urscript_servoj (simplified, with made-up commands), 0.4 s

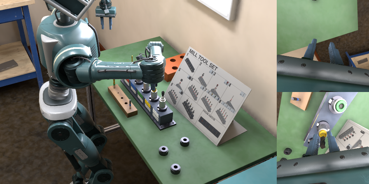R joints 102 32 -109 111 -84 75 -71, 404 -99 974, 0 -1 -100, 54 84 0, 24. L joints 114 109 -103 128 -90 103 -88, 258 449 1027, -1 0 -100, -95 30 1, 34. Torso joints 432. Base. Camera 35 -1441 2014, 17 77 -61, 98 -21 0
right: servoj([1.7873, 0.5515, -1.9053, 1.9365, -1.4737, 1.3070, -1.2343])
right: rq_move(200)
left: servoj([1.9848, 1.8996, -1.7921, 2.2303, -1.5689, 1.7943, -1.5345])
left: rq_move(177)
set_torso([0.432])
set_base([0.000, 0.000, 0.0000])

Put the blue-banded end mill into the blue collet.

right: servoj([1.8403, 0.5541, -1.9015, 1.9408, -1.4207, 1.3216, -1.2451])
left: servoj([1.9861, 1.8991, -1.7903, 2.2302, -1.5673, 1.7966, -1.5342])
set_base([0.000, 0.000, -0.0001])
